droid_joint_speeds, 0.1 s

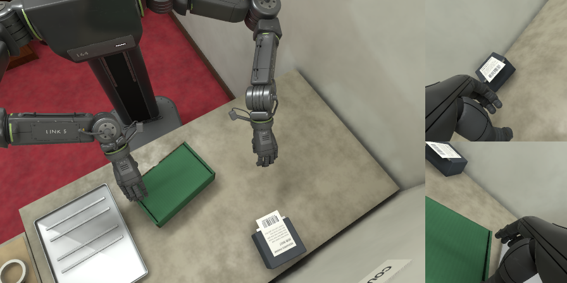R joints 102 22 -114 109 49 -66 97, 528 -13 151, 7 0 -100, 99 9 7, 80, tips 13 -7 104, 18 85 106, 3 86 105, -10 86 103, -24 85 87. L joints 65 71 -73 101 60 -49 33, 566 351 135, 6 -1 -100, -99 9 -7, 30, tips 13 -18 105, 18 -61 105, 3 -61 106, -11 -61 102, -23 -63 92. Torso joints 721. Base. Camera 797 96 950, -37 16 -92, 34 94 3

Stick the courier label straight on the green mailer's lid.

[0.00, 0.01, 0.00, 0.01, 0.00, 0.00, 0.00, 0.00, 0.000, 0.000, 0.000, 0.000, 0.000, 0.000, 0.000, 0.000, 0.000, 0.000, 0.000, 0.000, 0.000, 0.000, 0.000, -0.22, -0.01, 0.04, 0.16, -0.96, 0.45, 0.81, 0.63, 0.000, 0.000, 0.000, 0.000, 0.000, 0.000, 0.000, 0.000, 0.000, 0.000, 0.000, 0.000, 0.000, 0.000, 0.000, 0.000, 0.000, 0.000, 0.00]
